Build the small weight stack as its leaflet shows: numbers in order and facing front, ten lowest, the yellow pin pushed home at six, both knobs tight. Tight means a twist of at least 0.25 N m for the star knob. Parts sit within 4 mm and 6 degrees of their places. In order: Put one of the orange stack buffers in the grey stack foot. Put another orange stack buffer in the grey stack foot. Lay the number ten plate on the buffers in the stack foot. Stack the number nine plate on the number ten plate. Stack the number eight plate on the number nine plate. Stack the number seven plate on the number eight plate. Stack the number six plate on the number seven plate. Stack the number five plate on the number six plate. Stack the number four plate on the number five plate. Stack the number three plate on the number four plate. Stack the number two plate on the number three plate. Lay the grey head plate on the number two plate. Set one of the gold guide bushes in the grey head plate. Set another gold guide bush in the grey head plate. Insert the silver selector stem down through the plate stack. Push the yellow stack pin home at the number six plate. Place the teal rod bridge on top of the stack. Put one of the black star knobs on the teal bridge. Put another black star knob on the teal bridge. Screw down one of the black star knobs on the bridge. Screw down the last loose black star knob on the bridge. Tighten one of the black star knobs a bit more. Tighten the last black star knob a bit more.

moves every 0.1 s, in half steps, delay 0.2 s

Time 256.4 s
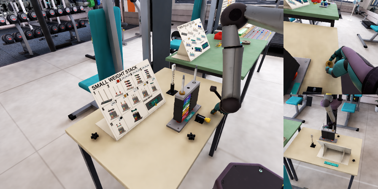C534 R595654429471587540581500558011t516528624i516565625m506544571r490540562l479539556e588530422

R502462501
R502462501m500500497r500500497l500501498
R502468499
R502478501m500500497r499501498l500501498
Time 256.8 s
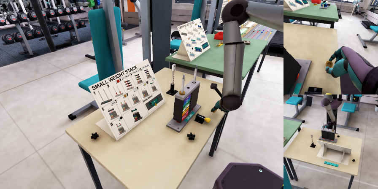C534 R595649429471587540581500558011t515528624i516565625m506544567r491540559l479539554e589525423

hold
hold
Rt502516495m500501498r500501499l500501499
hold
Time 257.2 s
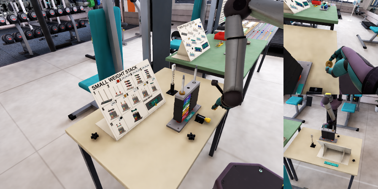C534 R595646429471587540581500559011t515528624i516565625m507544564r490541557l479541552e590522423

R502498499
R502496499r500502499
R500484500499498502500
R497468503499492502500
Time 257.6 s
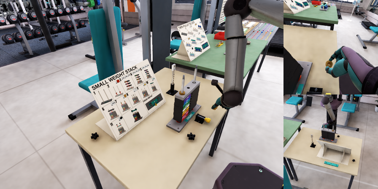C534 R595646429471587540581500558012t516529624i516565625m507545563r490542556l478542551e590522423

R492438506500484500500
R488408507500474500500
R481378509500466500500
R478360512500460500500
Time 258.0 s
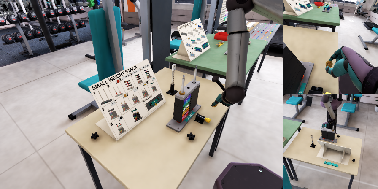C534 R593637430468587538576500565012t516529624i516565625m507545563r490543556l478542551e592513423

R475348514500458500500
R475344514500456500500
R475342514502456501500
R473344515502456501500
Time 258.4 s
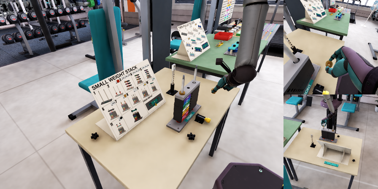C534 R589616432461587530561501579012t516529624i516565625m507545563r490543556l478542551e601494421

R468352516502456501500
R459364520499456502500
R441390525499456502500
R425418531501458504500
